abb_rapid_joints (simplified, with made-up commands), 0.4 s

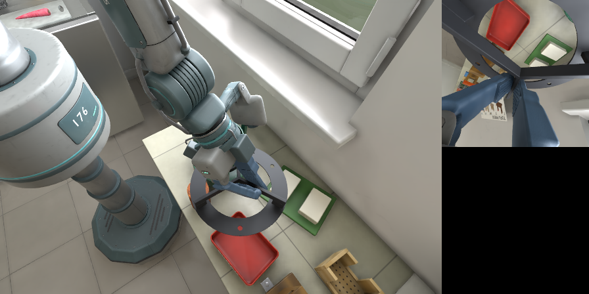R joints 16 44 117 17 -17 -8, 616 -186 1093, 52 -23 -82, 43 90 1, 5. Torso joints 448. Camera 568 -369 1510, -6 55 -83, 100 9 -2
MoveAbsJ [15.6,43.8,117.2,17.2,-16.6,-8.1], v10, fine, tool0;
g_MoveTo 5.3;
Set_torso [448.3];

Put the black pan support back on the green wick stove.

MoveAbsJ [5.2,38.9,125.5,24.8,-20.1,-9.8], v300, fine, tool0;
g_MoveTo 0.0;
